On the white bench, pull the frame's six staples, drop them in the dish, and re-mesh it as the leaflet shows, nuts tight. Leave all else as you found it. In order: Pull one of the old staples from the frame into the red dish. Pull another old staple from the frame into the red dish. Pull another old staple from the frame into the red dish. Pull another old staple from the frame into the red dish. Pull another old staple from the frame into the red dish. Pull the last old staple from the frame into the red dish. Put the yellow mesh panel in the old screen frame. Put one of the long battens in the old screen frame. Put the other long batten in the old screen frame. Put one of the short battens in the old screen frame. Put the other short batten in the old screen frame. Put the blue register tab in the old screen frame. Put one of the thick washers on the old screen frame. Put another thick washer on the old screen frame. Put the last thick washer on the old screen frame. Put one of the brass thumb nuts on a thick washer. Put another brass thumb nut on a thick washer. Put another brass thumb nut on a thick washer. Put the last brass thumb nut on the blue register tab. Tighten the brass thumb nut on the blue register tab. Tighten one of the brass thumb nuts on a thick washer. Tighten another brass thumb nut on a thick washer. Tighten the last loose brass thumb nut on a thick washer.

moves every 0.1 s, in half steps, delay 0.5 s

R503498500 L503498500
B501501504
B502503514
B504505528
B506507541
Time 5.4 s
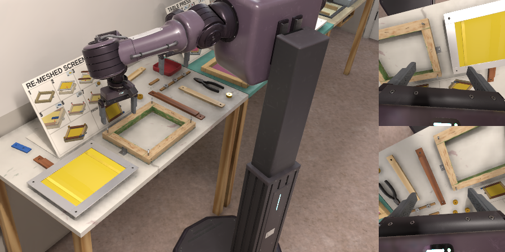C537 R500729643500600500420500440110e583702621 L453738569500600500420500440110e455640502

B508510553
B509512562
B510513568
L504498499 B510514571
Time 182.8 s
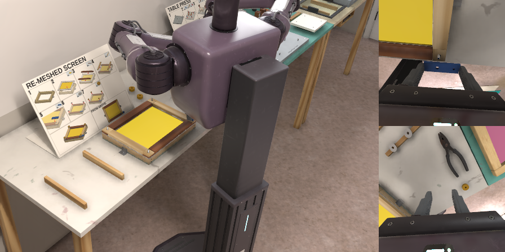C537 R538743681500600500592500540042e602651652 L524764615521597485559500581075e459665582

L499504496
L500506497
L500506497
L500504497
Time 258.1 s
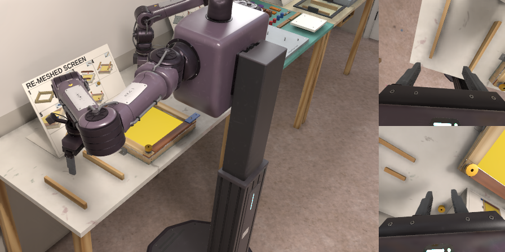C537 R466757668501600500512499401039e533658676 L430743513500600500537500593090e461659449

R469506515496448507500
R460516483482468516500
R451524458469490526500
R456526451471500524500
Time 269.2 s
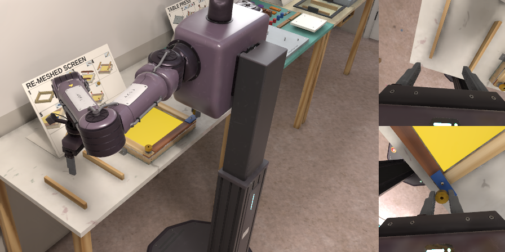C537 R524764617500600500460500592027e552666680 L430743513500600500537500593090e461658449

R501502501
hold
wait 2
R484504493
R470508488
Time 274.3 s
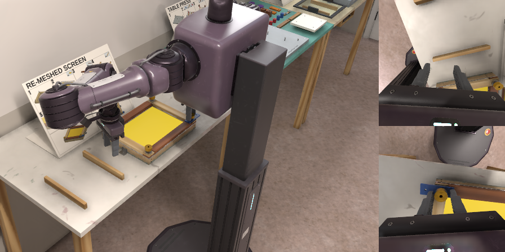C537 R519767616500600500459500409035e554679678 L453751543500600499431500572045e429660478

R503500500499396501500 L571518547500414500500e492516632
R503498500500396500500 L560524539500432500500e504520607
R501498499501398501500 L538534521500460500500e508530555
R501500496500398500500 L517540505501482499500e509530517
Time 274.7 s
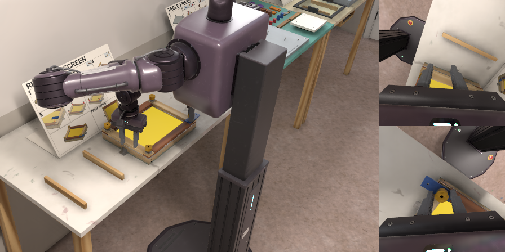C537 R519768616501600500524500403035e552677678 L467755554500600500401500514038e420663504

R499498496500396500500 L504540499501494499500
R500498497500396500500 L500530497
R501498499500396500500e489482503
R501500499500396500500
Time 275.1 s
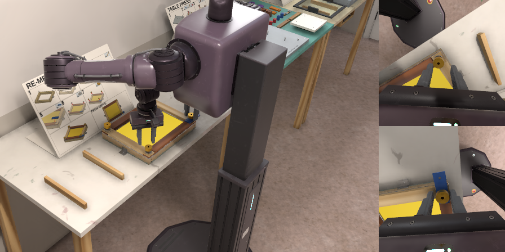C537 R520768616500600500586500449035e551675678 L479761563500600499406499465038e421668527

R501500499500396500500
R501498499500396500500 L501500499
R501498499499396501500e492482500
R501500499499396501500
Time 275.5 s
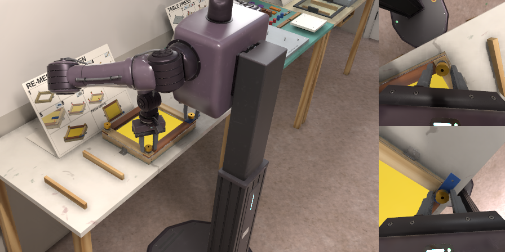C537 R519768616500600500596500527035e549672679 L480767563500600500407500462038e421672527

R501498499500396500500
R501498499500396500500e483482497
R501498499500396500500e493492499
R501500499500396500500e504504501
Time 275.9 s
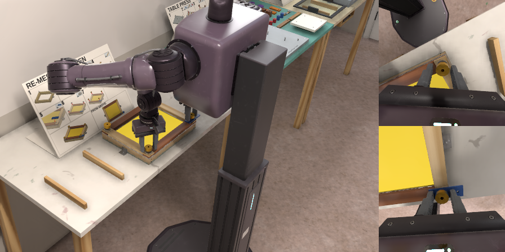C537 R519768616500600500547500588035e546669679 L480768563500600500407500462038e421672526

R501500499500396500500
R501500499500396500500
R501498499499396501500e506498500
R500498497499396501500
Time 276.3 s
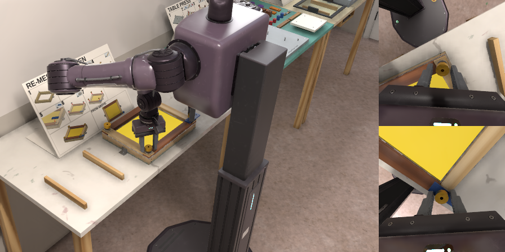C537 R519768616501600500469500595035e543666679 L480767563500600500407500462038e421672526

R501500499500396500500
R501498499501396501500
R501498499500398500500
R501498499500426500500
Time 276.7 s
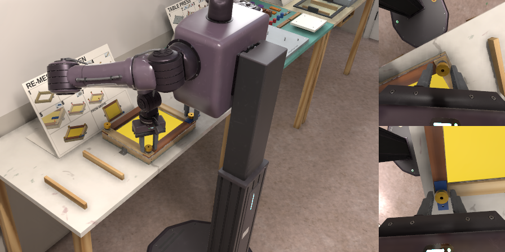C537 R519768616500600500410500544035e543666679 L480767563500600500407500462038e421672526

R501500499500466500500
hold
hold
hold
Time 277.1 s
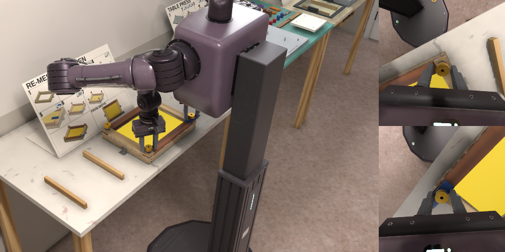C537 R519768616500600500406500467035e541664679 L480768563500600500407500462038e421672526

hold
hold
R501498496 L501498496
hold
L500500497
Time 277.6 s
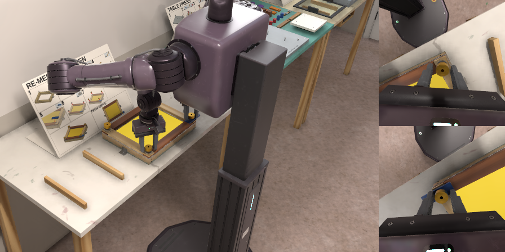C537 R519768616500600500412500453035e540663678 L480768563500600500407500462038e421672526

hold
hold
R501500499500500500465 L501498499500500500463
hold
hold
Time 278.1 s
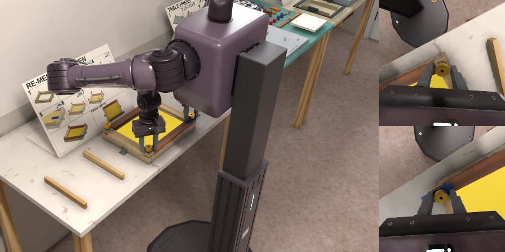C537 R519768616500600500412500453035e540663678 L480767562500600500407500462038e421672526

L501500499
R499498499
hold
R499498499500510500500 L501500499500510500500
R499498499500548500500 L501500499500548500500
R499498499501586501500 L501500499500584500500e497484511
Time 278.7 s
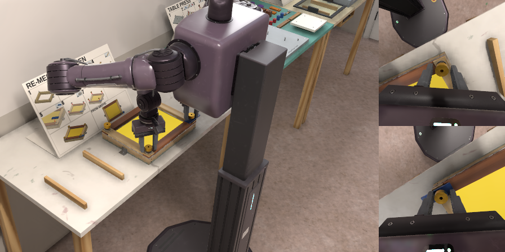C537 R520768616501600500412500453027e540663678 L480767563500600500407500462034e421672526

R499498499501602501500 L501500499500600500500
R499498499500604500500 L501500499500602500500e499480516
R499498499500602500500 L500500497500602500500
R499498499501602501500 L499500499500602500500e500476517
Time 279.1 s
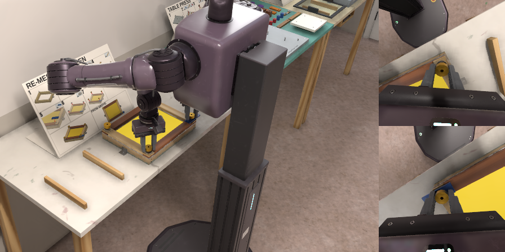C537 R520768616501600500408501460027e541664678 L480767563500600500405500470027e421671527

R499498499501604501500 L499500499500602500500
R500498497500604500500 L499500499500602500500
R500498497500602500500e510508501 L497500500501602501500e500476520
R500498497500602500500 L497500500501604501500e500488508
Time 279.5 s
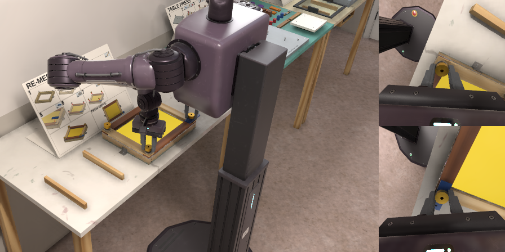C537 R520768616501600500406501535027e544668679 L480767563500600500410500544027e421667530

R500498497500602500500 L497500500500604500500
R500498497500604500500 L496500501500602500500e500494503
R500498497500604500500 L497500503501602501500e497506494
R500498497500602500500 L497498503503602500500
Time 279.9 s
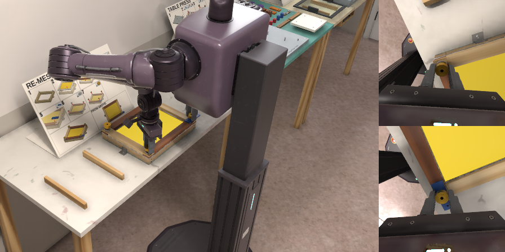C537 R519768616500600500460500591027e547671679 L480767562500600499468501595027e421662534

R500498497500602500500 L500498503501602499500e500494500
R499498496500604500500 L501498501501602501500e501504499
R499498496500604500500 L501498501501602501500
R499498496500602500500 L501498501501602499500e499498496
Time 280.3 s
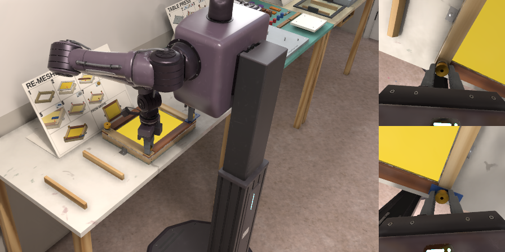C537 R519768616500600500537500593027e550674679 L480768562500600499545501589027e421662534

R499498496500602500500 L501498501501602499500e499500493
R499498496500602500500 L501498501500604500500
R499498496500604500500e503504500 L501498501500604500500e499502499
R499498496500604500500e493494501 L501498501501602499500
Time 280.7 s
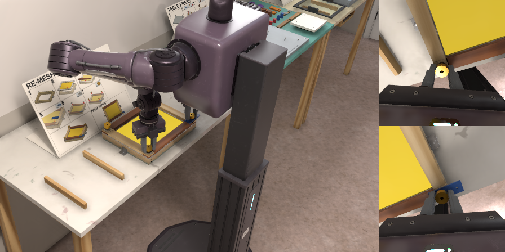C537 R520768616500600500592500539027e552677678 L480768562500600499595501531025e421662535

R499496496500602500500e492490503 L501498501501602499500e497502492
R500498497500602500500 L501498501500602500500e497504494
R500496497500602500500 L501498501500602500500
R500496497500604500500e496496501 L501498501500602500500e499498496
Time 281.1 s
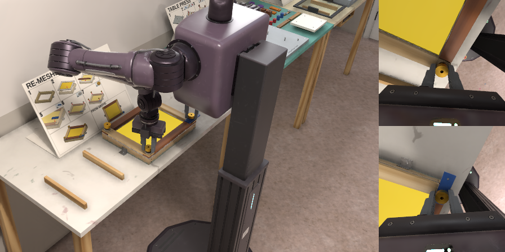C537 R520768616500600500592500462026e554679678 L480768562500600499588500453025e421662535

R500496497500604500500e489488503 L501498501500602500500
R500496497500592500500 L500498503500592500500
R500496497500554500500 L500498503500554500500
R501496496500518500500 L500498503500518500500
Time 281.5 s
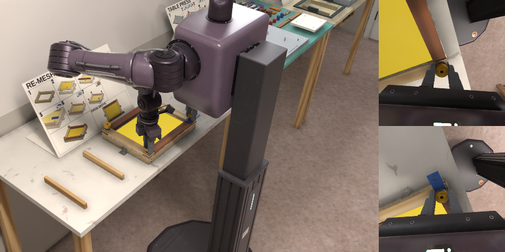C537 R519768616500600500538500407025e554679678 L480768562500600500529500404025e421661536

hold
hold
R501496496500500500510 L500498503500498500510
hold
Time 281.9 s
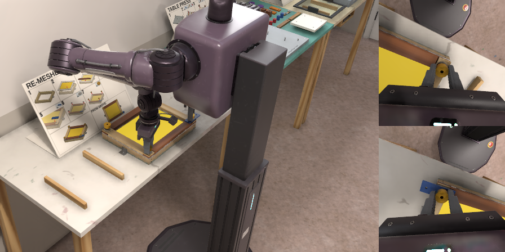C537 R519768616500600500468500405025e553678678 L480768562500600500460500408025e422660537

hold
R501496496500498500500
hold
hold
R501500499500490500500 L501498496500490500500
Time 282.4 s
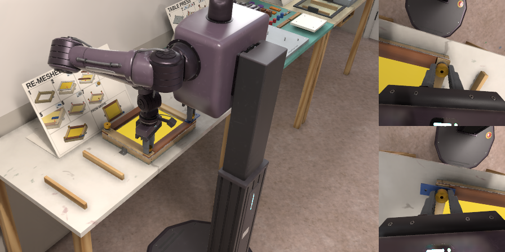C537 R519768616500600500464500407025e553678678 L480768562500600499457499410025e422660537

R501500499500452500500 L501498496500452500500
R501500499501414501500e490488502 L501500499500414500500
R501498499501398501500 L501500499501398501500
R501498499500398500500 L500500497501396501500
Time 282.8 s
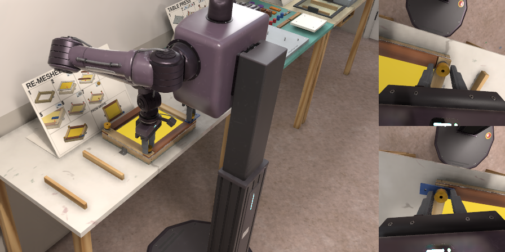C537 R519768616500600500465500406035e553678678 L480768563500600500457500410035e422660537

R500500497500398500500 L501500499501398499500
R500500500500398500500e486484500 L501500499500398500500
R501498499500396500500 L501498499500396500500
R501498499500396500500 L501498499500396500500
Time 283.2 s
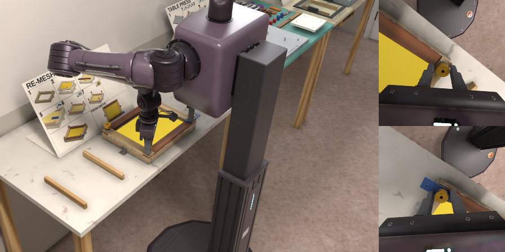C537 R519768616500600500520500402035e552676678 L480767563500600500511500401035e421663534

R501498499500398500500 L503500497500398500500
R501500499501398501500e487486502 L501500499501398501500
R501500499501396501500 L501500499501396501500
R501498499500396500500 L501498499500396500500
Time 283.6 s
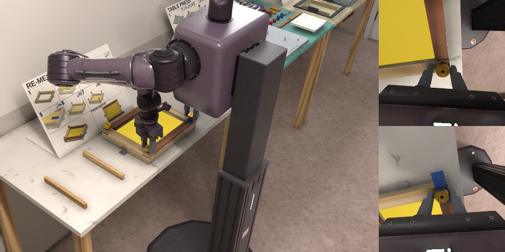C537 R519768616500600500584500445035e550674679 L480767563500600500579500439035e421668529

R503498497500398500500e487482502 L500498500500398500500e503512491
R500498497500398500500 L501500499500398500500
R501498499500396500500 L501500499500396500500e500496503
R501500499500396500500 L501500499500396500500
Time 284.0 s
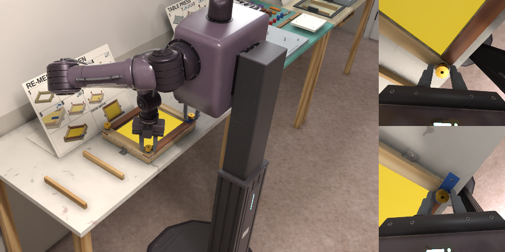C537 R519768616500600500598500521035e547671679 L480768562500600500599500513035e421673525

R501500499500398500500 L501498499500398500500e504504499
R501500499500398500500e503498500 L503498497500398500500e499494504
R501498499500398500500 L501498499500396500500e499490507
R501498499500398500500 L501500499500396500500
